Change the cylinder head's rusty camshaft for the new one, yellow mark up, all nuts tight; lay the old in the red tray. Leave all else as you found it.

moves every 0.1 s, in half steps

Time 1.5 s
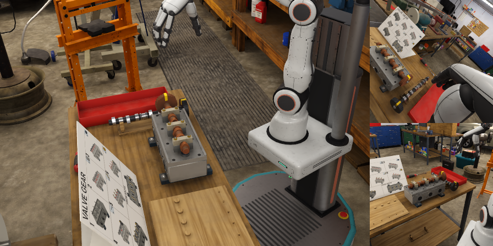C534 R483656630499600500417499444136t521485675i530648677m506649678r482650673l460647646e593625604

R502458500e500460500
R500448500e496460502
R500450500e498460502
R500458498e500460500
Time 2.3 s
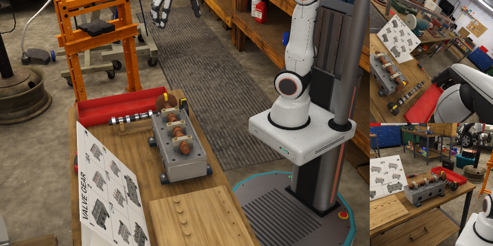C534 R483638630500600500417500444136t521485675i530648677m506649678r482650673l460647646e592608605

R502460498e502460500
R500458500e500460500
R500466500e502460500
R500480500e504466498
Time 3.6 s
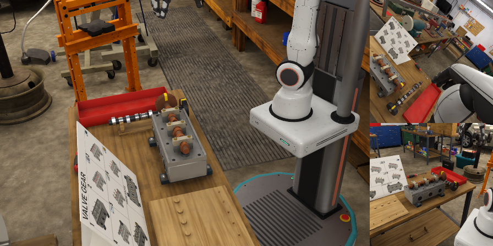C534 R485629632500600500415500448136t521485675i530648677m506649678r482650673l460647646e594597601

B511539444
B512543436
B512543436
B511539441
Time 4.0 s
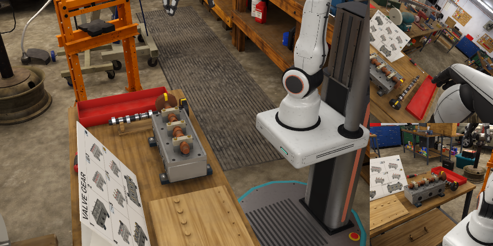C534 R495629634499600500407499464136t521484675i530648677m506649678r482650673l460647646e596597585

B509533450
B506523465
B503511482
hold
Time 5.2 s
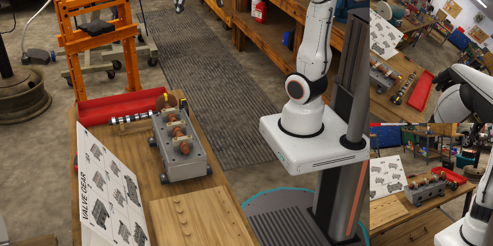C534 R501629635499600500403500475126t521485675i527648677m506616673r482627674l461637651e596597575

Rm503445436r504428429l510415450
Rm502480454r503465437l506448435
Rr501494465l501487449
Rm500499494r500500488l500501483
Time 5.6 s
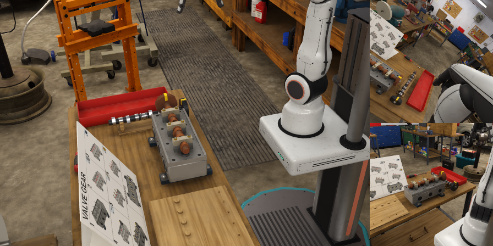C534 R501629635499600500403499475097t521484675i522643678m509562607r486556600l469553592e596597575

Rt500501500i499501500r500501494l501502492
R478502492t500506501i499495500
R446504480500502500500t500511501i500490500
R436516458500512500500t500515501i500488500
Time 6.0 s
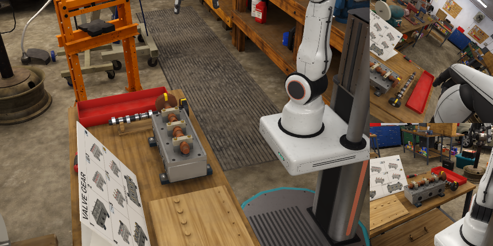C534 R496630634500600500403500476087t522490676i521637678m508561605r486557594l470555585e595597577

R450532436500522500500t500514501i500489500
R472542420500530502500t500513500i500488500
R488548414502534504500t500512500i500488500
R496552412502536504500t500511500i500489500
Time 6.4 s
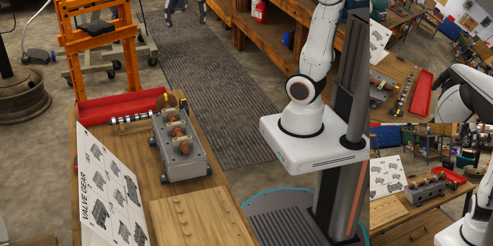C534 R488639618501600500400501496063t522508677i521622678m508561605r486557594l470555585e605598571

R496552412502536504500t500511500i500488495
R496550416500536504500t500510499i500488489
R496550418500534502500t500509495i501488482
R496550420500532502500t500509488i502489483
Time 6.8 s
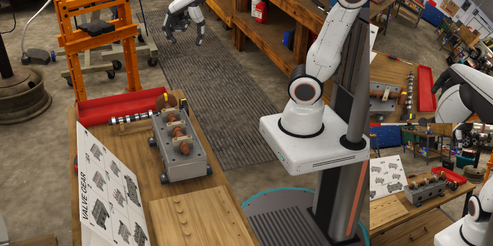C534 R487650600501600500403501524041t522521675i522605667m508561605r486557594l470555585e619601572

R494548422500532502500t501509483i502490490
R494548422500532502500t500505488i502490496
R494552418500534500500t500504490i501490500
R494554414498536500500t501508494i501488500
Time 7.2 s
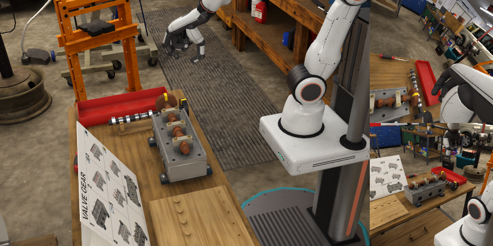C534 R486660585500600500410500545027t522529660i524594657m508561605r486557594l470555585e620601582

R494554416498536500500t502511496i501495500
R494554416498536500500t502510498i501494499
R492556414498536498500t501507499
R492554414498534498500t500507500
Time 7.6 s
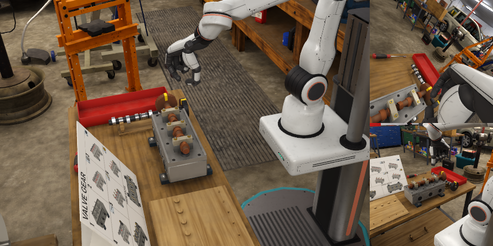C534 R485673564499600500429499570010t524541655i526585657m509561605r486557594l470555585e606598585

R494552418498534498500i500499500
R496538442498524498500t500502498i500495498m500501499r500500499l500500499
R498516478t500500499i500499500m500501501r500500501l500500501
Rt500504500r500500501l500500501
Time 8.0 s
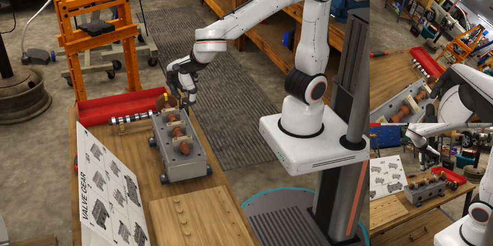C534 R484681551500600501442499581005t524545654i526582656m509562604r486557593l470555584e594597579

Rt501505499i501496499m500500499r500500499l500500499
Rt500501500i499500500m500500499r500500499l500500499
Rt500501500i500499500m500500501
Ri499503501r500500501l501500501
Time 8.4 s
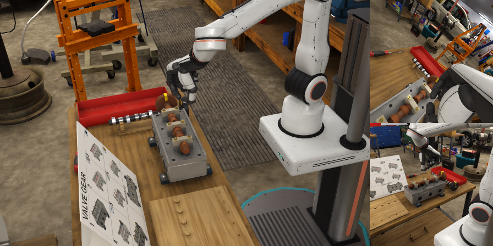C534 R484681551500600500442500581002t524548654i526582656m509562604r486557593l469555584e594597579

R500498504
hold
hold
R502506500500536500500
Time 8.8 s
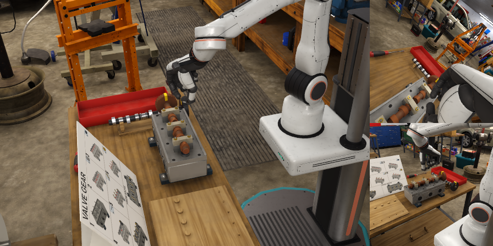C534 R484681552500600500442501581002t524549654i525584657m509562606r486557594l470555585e594597579

R502512500500570500500
R500518498502582500500i501500500
R500518498502586500500
R500518498500588498500
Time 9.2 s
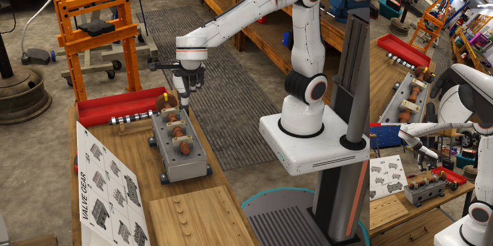C534 R484684551499600500496500600002t524549654i526584657m509562606r486557594l470555585e578599570

R500520498500586498500i499500500
R500520500500586498500
R500518500498582498500
R500510500498550498500
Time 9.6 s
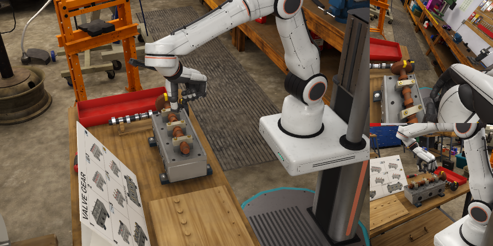C534 R484688550499600500557501582002t524549654i525584657m509562606r486557594l470555585e561604564

hold
R502498502
hold
R500500502500506500500
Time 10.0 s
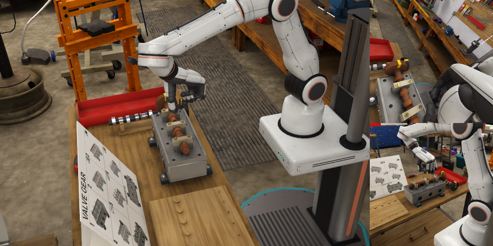C534 R484688550500600500563500578002t524549654i525584657m509562606r486557594l470555585e559605563

R500504502500538500500
R500508500500572500500
R498512502498588500500
R500512502498592500500
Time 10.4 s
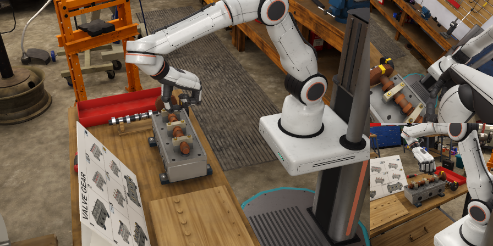C534 R483690550499600500591500542002t524549654i525584657m509562606r486557594l470555585e552608564

R500510502498592500500
R500510502498588500500i501500500
R500508504498586500500m499500500
R500506504496578502500
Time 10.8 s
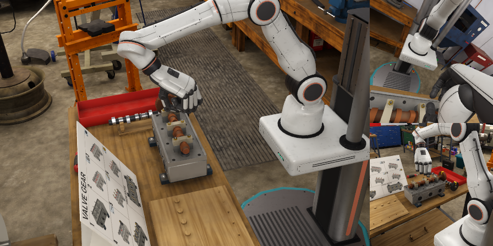C534 R483693550501600502597500476002t524549654i526584657m509562606r486557594l470555585e548609570

R502502502496548502500i499500500m500500499
R502500502496516502500m501500500
R502498500
hold
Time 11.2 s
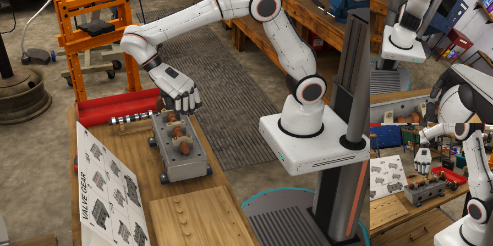C534 R482693550500600500590500456002t524549654i525584657m509562606r486557594l470555585e550608573

hold
hold
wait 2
R504498502
hold
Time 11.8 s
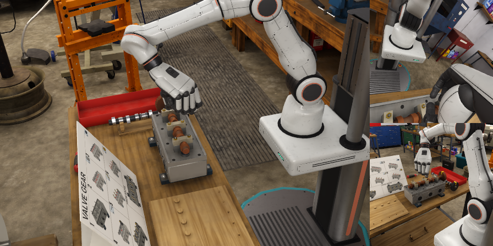C534 R483693550500600499590500457002t524549654i525584657m509562606r486557594l470555585e550608573

hold
hold
R500520502
R500540502
R500540500
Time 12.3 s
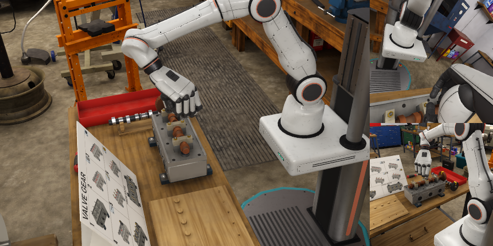C534 R483698550500600500590499457002t524549654i525584657m509562606r486557594l470555585e549609573

R500526500
R502512502
hold
R502498502
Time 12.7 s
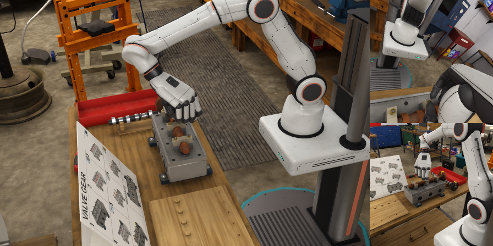C534 R482702550500600500590500457002t524549654i525584657m509562606r486557594l470555585e548609573

hold
hold
R502500500
R502502500
R502504502
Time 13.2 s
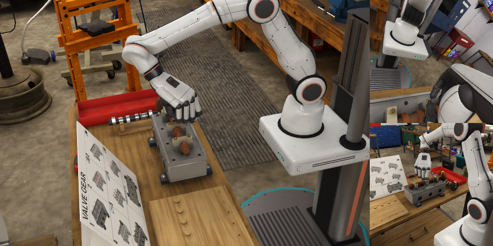C534 R482702550500600500590500457002t524549654i525584657m509562606r486557594l470555585e548609573

R502506502
R502506502
R502498502
hold
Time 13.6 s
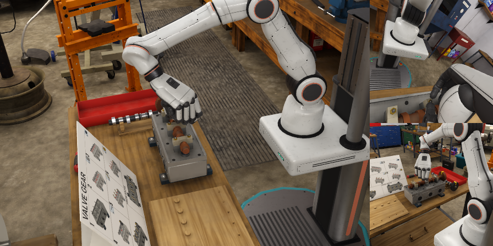C534 R482703550500600500590500457002t524549654i525584656m509562606r486557594l470555585e548609573

hold
hold
Ri500499500
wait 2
R500498500500502502500
R500496500
hold
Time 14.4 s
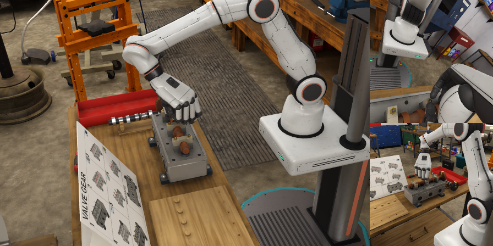C534 R482702550499600500590500456002t524549654i525584657m509562606r486557594l470555585e548609573

R502498502
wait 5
R502498500
hold
hold
hold
Rt500504500i501495500
R502498500500496500500t500505500
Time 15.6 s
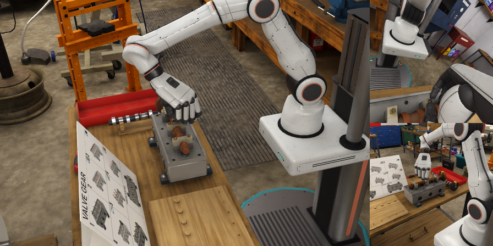C534 R482702550499600500590500456000t524551654i526581657m509562606r486557594l470555585e548609573

R502498500500492500500i501495500
R502498500500490500500t500503501i500495500
R502498502500484500500t500503501i500495500
R502498502500472500500t500501499i500497498m500500499r500500499l500500499
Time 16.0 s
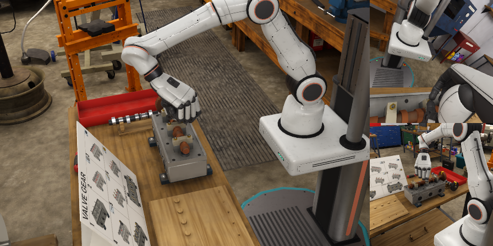C534 R482702550499600499594500466000t524554656i526578658m509562606r486557594l470555585e548609572

R504500502500442500500t501505496i502493495m500500496r500500496l500500496
R504500500500412500500t501509494i502490493m500499495l501500496
R504500500502398500500m500500495r500500496l501501496
R504500502504396500500t501511495i502489495m500500495r500500496l501501496
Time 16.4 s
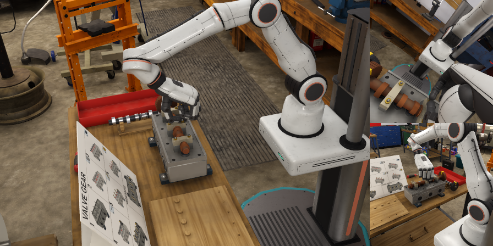C534 R483702550499600498598501521000t525553655i526578657m509561601r486557590l470556581e548610566

R504500502504396500500m500500495r500500496
R502500502502396500500m500500496r500501496l501501497
R502500502502396500500m500500496r500501496l500501497
R502502502502396500500i501489494m500500496r500501496l500501497
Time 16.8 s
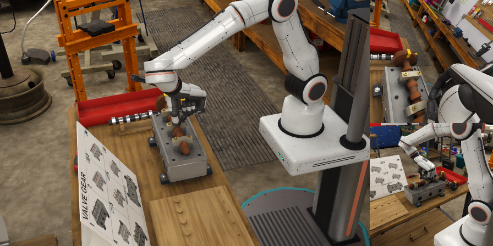C534 R484702551500600498546502589000t525554655i527578657m509562595r486558584l470557576e559605563

R500502502502394500500
R500502502502394500500m500501496r499501497l500501497
R502502502502396502500
R500500502502400502500
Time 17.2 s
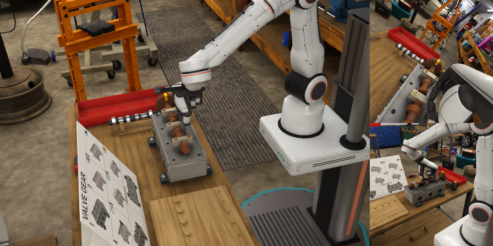C534 R484702552501600499469501595000t524554655i526578657m509562590r486558581l469559573e578599570

R500500502500406500500m500502498r500502499l500501499
R500500502500408500500
R498500500500412502500
R498500500500418502500r499502499
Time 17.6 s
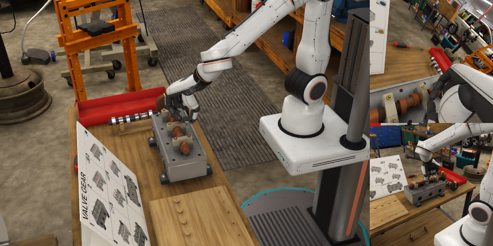C534 R483702552502600500416501554000t524554655i526578657m509564589r486560580l469559572e595597580

R498500500498426502500
R498500500498434502500
R500500500498444502500
R500500500498454504500
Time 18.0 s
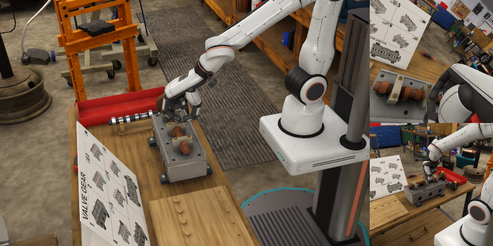C534 R482702552501600500400501509000t524554655i526578657m509564588r485561580l469560572e605598583

R500500500498460502500
R500502500500464502500
R500502498500466502500
R500502498500466500500
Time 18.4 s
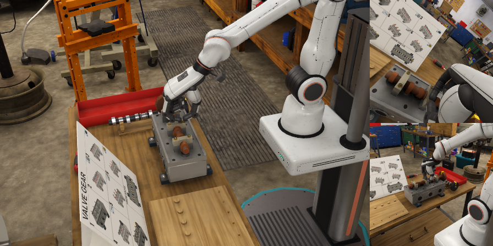C534 R482702552500600501402500480000t524554655i526578657m509564588r485561580l469560572e607598582

R500502498498466500500
R500500498498468500500
R500500498500466500500
R500502498500462500500
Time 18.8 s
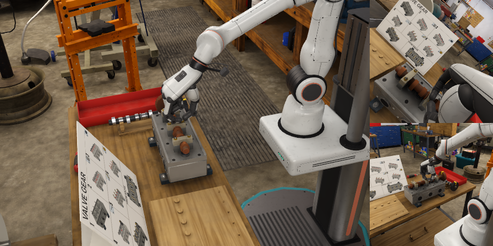C534 R482702552500600501411500455000t524554655i526578657m509564588r485561580l469560572e604598580

R500502498498458500500
R500500498498452498500
R500500498500446498500
R502502498500442500500
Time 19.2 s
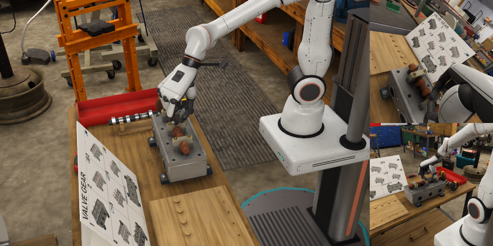C534 R482702552499600501434500425000t524554655i526578657m509564588r485561580l469560572e596597579

R502502498498432500500
R502502498498422498500
R502502498500414496500
R502502498502408496500
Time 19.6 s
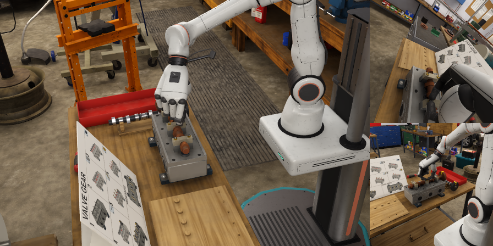C534 R481702551498600500489500401000t524553655i526578657m509564588r485561580l469560572e579598580

R502502498500402496500
R504504498500408496500
R502504498500444496500
R502504500
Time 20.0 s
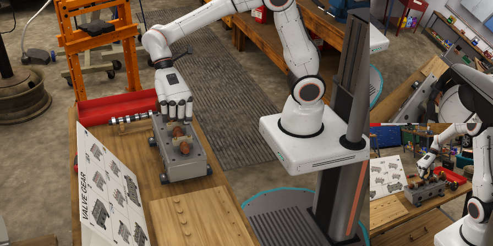C534 R482702550498600499541499409000t524553655i526578657m509564588r485561580l469560572e562602579

Rt502511494i502490495
hold
R502498500500500500500
hold
hold
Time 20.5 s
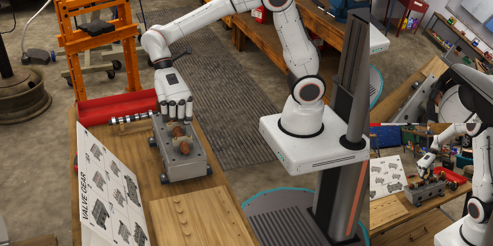C534 R482702550499600498541499409000t525553655i526577657m509564588r485561580l469560572e561603579

hold
R502500502502510500500t501510495i501493496
R502502502502524498500t500504498i500497499
R502502504502554500500t500499500i500501500
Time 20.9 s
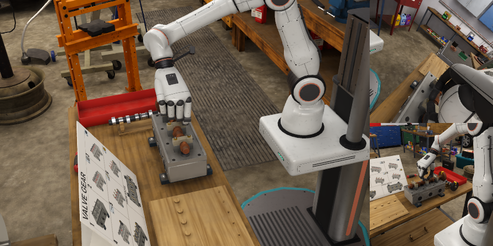C534 R481702550500600500528500404000t524553655i526577657m509564588r485561580l469560572e563602579

R502500504502586500500t500498500
R504498506500598502500t501497500i500502500
R504496506500596504500t501497500i500503500
R502496504500588504500t500497500i499504500r501500500l499500500
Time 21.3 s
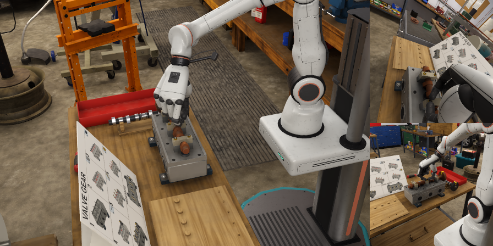C534 R482702551501600500458501409001t525550655i526580657m509564588r485561580l469560572e582598579

R502496502500580504500t500499500i500505500m500499502r501499501l500499501
R502496502500568504500i499503500m500499508r501497504l501497504
R504496502502558506500m500497510r500495506l502496506
R504498502502550504500m500498511r499498509l501499506
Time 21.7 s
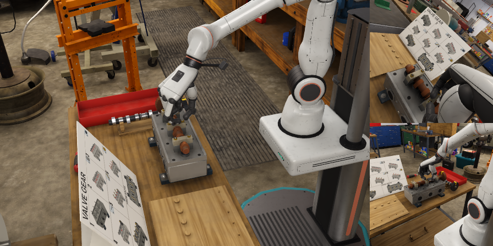C534 R482702551501600500420501440002t525549655i525584657m509562597r486557585l469556577e598597579

R502498502502546504500m500498506r499499506l501499504
R500498502502542502500m500499504r500499505
R502498500502538502500m499500503r500500503l501500502
R502498502502534502500r500500503l501500502
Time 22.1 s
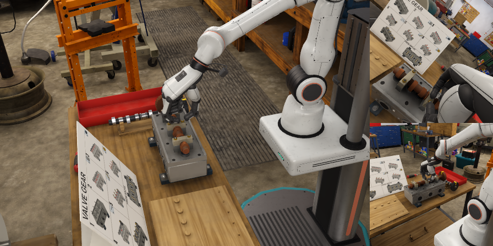C534 R482702552501600499405501468001t525549655i525584657m509560603r486556591l470556581e605598580

R502498502502532502500m500501502r500500503l500500502
R502498502502534502500m500501502r500500502l500500503
R500500500502534500500
R500500500502534500500r500501501l501500502
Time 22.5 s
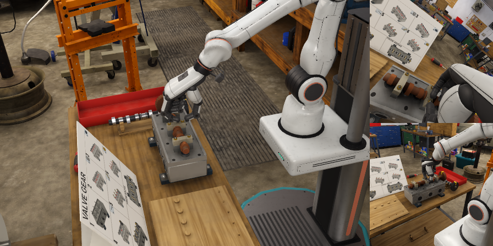C534 R483702552501600499401500490002t525549655i525584657m509561604r486557593l469556584e607598582

R500498502502538500500m500501501
R502498502502542500500
R502498502502548500500
R502500500502558500500
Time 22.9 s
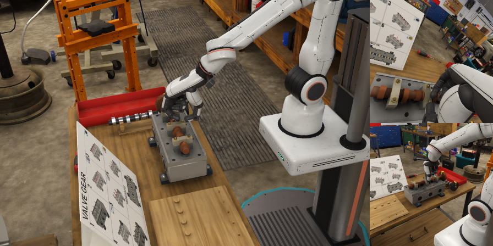C534 R483702552500600499404501527002t525549655i525584657m509562605r486557594l470556584e605598583

R502500500502566500500
R502500500502576500500
R502502498502584498500
R502502496502590498500
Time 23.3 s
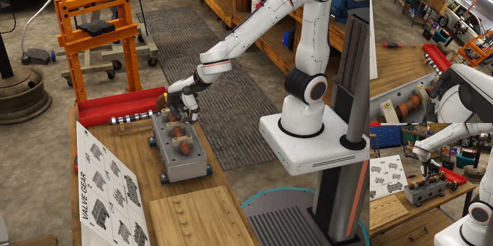C534 R484702551499600498436501577002t525549655i525584657m509562605r486557594l470556584e593597579

R502502498504592496500
R502502498502596496500
R500502498500600496500
R500502498500602496500
